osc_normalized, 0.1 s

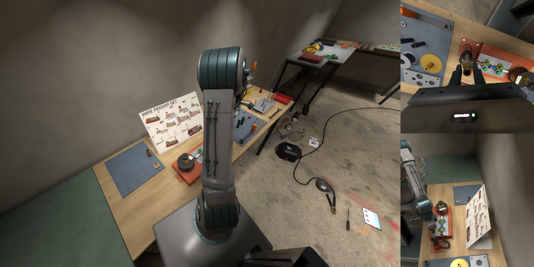R 393 -351 234, 0 0 -100, -56 83 0, 26. Base. Camera -9 107 765, 57 -36 -73, -54 -84 0

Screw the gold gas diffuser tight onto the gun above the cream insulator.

[0.000, 0.000, 0.000, 0.000, -0.001, 0.309, 0.53, 0.000, 0.000, 0.000]
